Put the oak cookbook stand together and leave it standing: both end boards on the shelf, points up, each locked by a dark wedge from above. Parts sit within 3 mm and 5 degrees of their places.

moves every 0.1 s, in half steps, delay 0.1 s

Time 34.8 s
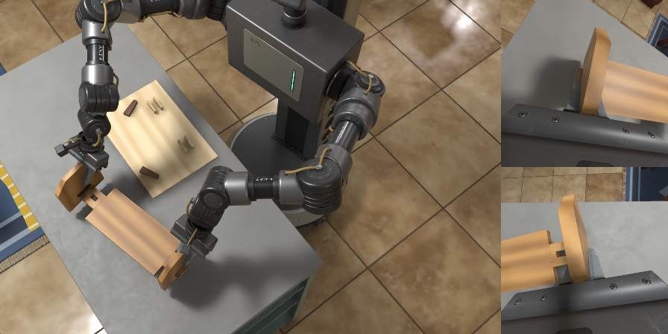C564 R382861413468587462422499563015e402781498 L456861355463587466422491561015e540787376

R503496501
R506494498
R507492496501498502500
R509492495
R509494495
R509494495500500500500
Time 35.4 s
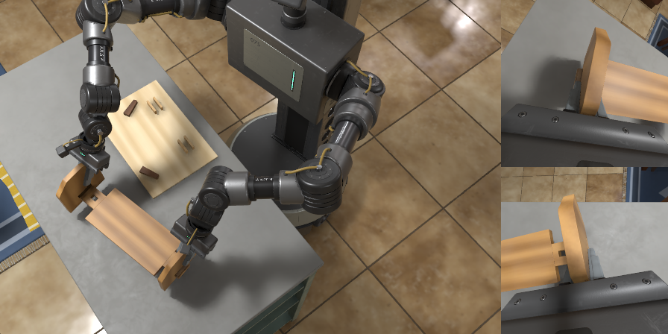C564 R383860412468587462421498562015e403781497 L456861355463587466422491561015e540787376

R509496495
R509498495
R509498495
R509496495
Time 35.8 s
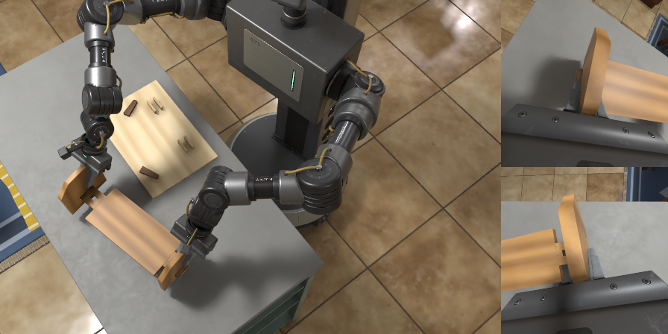C564 R385860411468587462421498562015e404781496 L456861355463587466422491561015e540787376

R511496494
R511498494
R509498495
R508498497
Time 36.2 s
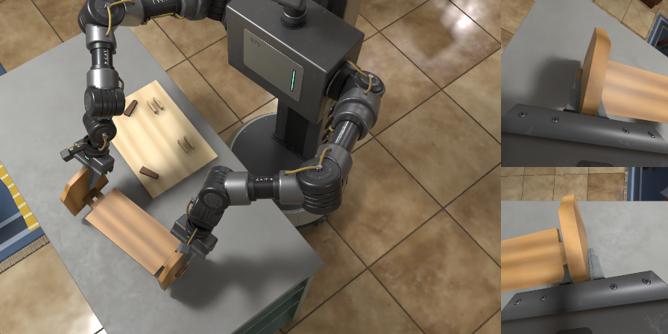C564 R387860409468587462421498562015e405781494 L456861355463587466422491561015e540787376

R508496497
hold
hold
R503498501
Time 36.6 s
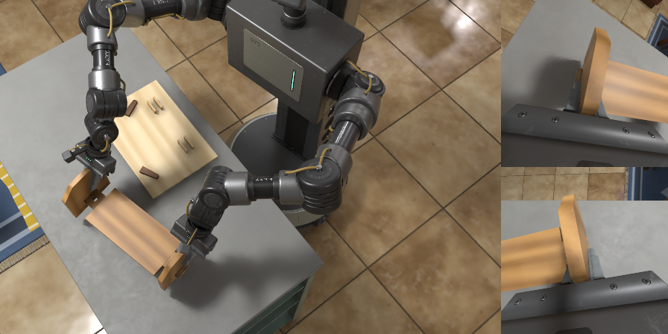C564 R388860409468587462421498562015e406781493 L455861355463587466422491561015e540787376

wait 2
R503498501 L499494503499500503500
R504500499 L497494505498500501500
R508502497497500499500 L494494506497500497500
R511504494 L492496509496500495500
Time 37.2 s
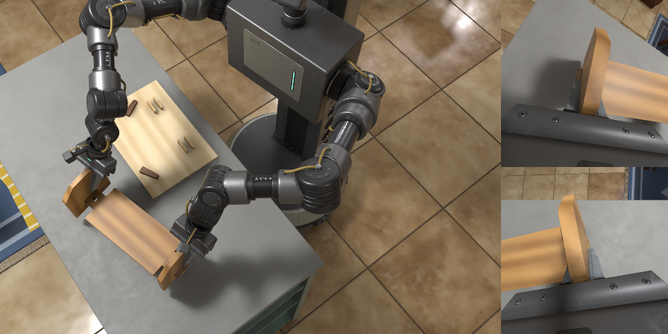C564 R388860408468587462421498562015e406781493 L455861355464587465422492562015e539786376

R513506494497500499500 L491500510494500494500
R516508490 L491504510494500496500
R518512490 L489510512
R519514487 L489514512
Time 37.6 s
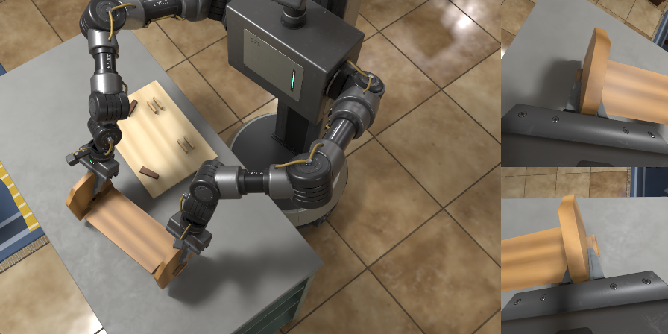C564 R390862407469587461421500562015e406782492 L453862357468587463421497562015e534786379

R519514487 L489516512
R519514487 L489516512
R518514490 L489516510
R513514494 L492514507
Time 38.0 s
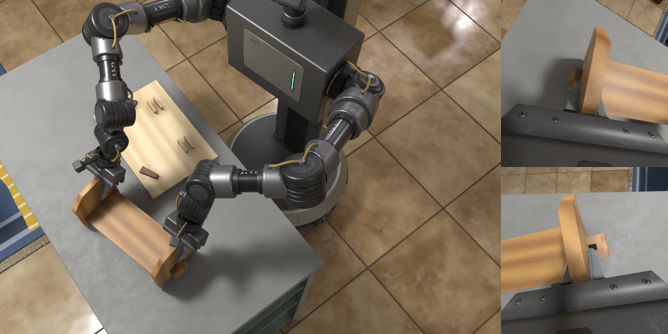C564 R394866404469587462422500562015e408785488 L451866359468587463421498562015e531788380

R507514496 L496514506
R504512499e503504495 L499512504
R504508501e501500497 L499508504
R504504501498500501525 L499506503499502496525
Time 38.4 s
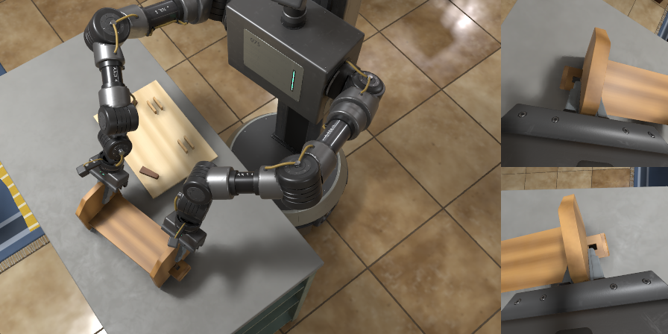C564 R395870403469587462422499562015e408787486 L449870360468587462421498562015e529791380

hold
hold
hold
hold
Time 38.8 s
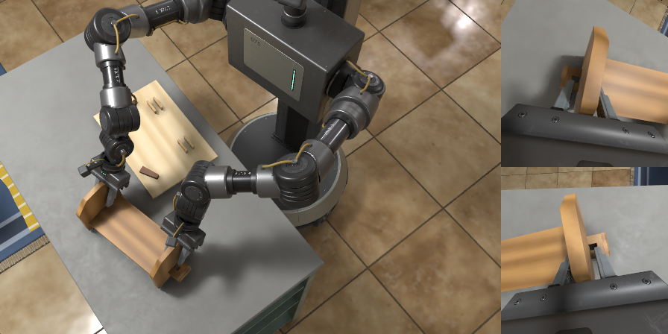C564 R396871403468586461422500562040e408787486 L449870360470587462422500562040e528791381

hold
hold
R504490505 L504490505
R508478510 L508478510
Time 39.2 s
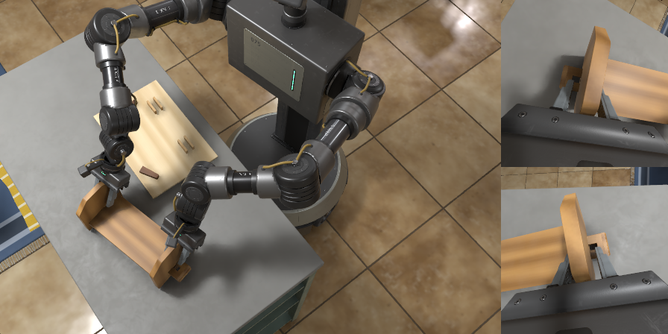C564 R396871403469586461422500562040e408787486 L449870360469587462422500562040e528791381

R515458518 L515456518
R522444526 L522442526
R525432532 L525430532e524446509
R525432536502500499496 L526430533501500502490e527446510
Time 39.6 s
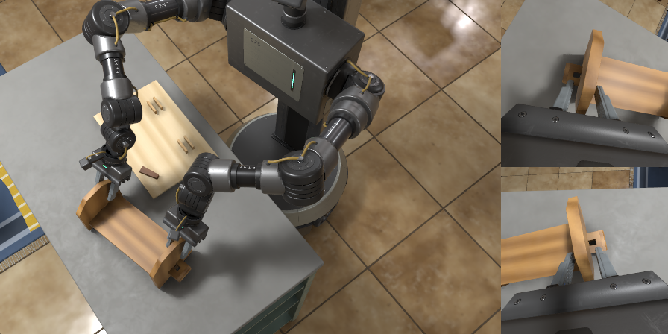C564 R398863406469586461422500562040e408781489 L452863363469587462422500562040e531785381

R525434542503498497500 L520432540506502506500
R524438557507498496500 L512438549515508514500
R522452583510496492500e492452564 L496450565526516527500
R519468607516492490500 L483464582536524538500
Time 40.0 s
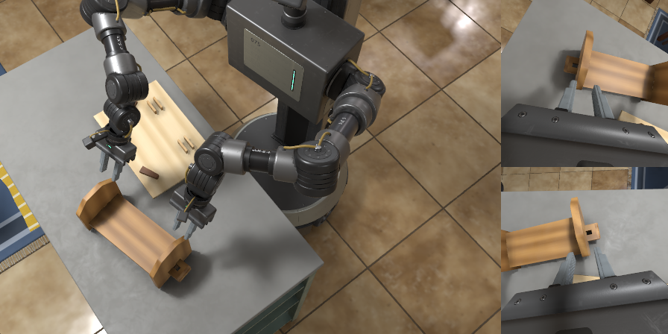C564 R404849415470588462421500561036e408771498 L456849372464587467424493564030e539776381

R513486626521490487500 L472480594545530546500
R507504635523490486500 L464492599548532549500
R502520639523490486500 L457500599549532551500
R500530639523490486500e467508596 L457502599550530553500e544624460
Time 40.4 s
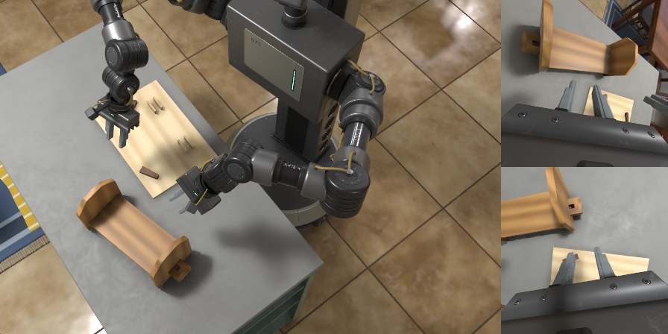C564 R407845440479594471417499556036e403766516 L451844390436577500445453569030e554787371

R499538640523492486500e470516592 L460500596550530553500e530628471
R500546637523492486500e472526587 L466498587546528548500
R497558630523490486500e472538579 L477496563534522537500
R497568621523490486500e472544568 L484498541523514526500
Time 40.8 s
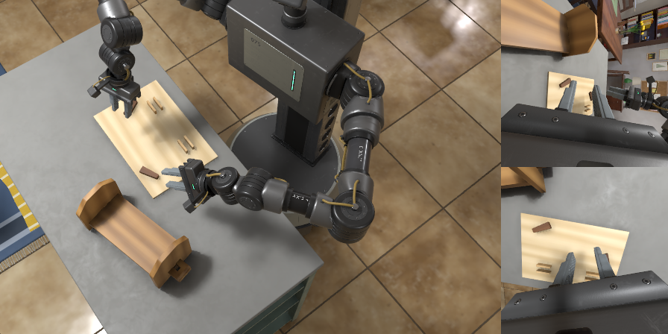C564 R407853468489598484414499551036e397769535 L443843410418544537481419555030e560811365

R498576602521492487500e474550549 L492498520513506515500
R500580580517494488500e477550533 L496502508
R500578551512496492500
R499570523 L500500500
